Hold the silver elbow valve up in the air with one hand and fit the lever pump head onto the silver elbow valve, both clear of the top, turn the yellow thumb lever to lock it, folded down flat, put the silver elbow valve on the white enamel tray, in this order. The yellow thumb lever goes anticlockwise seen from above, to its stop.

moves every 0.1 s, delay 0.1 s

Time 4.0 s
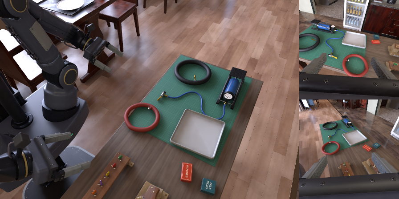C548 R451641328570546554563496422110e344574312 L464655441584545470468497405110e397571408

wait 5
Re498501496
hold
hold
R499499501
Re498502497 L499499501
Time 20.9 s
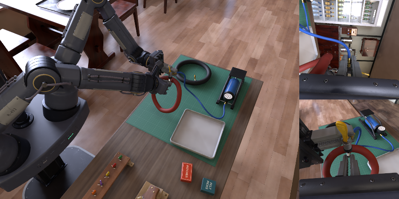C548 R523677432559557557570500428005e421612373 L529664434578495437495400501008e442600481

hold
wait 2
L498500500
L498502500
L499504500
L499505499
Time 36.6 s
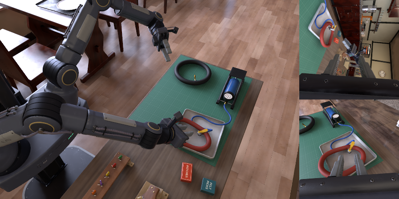C548 R539687375567557547557500418026e431615340 L522657454527526407503403474047e447600478

hold
hold
hold
hold
hold
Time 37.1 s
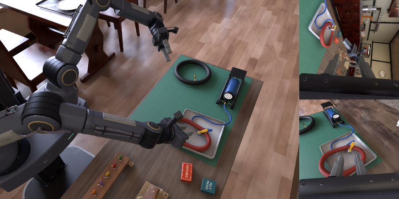C548 R539687375567558547557500418026e431615340 L522657454527526407503403474047e447600478

hold
hold
hold
hold
hold
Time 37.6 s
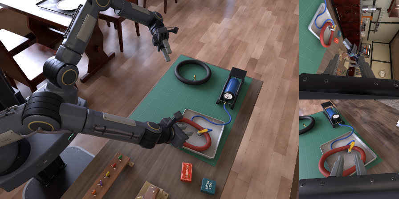C548 R539687375567558547557500418026e431615340 L522657454527526407503403474047e447600478

done
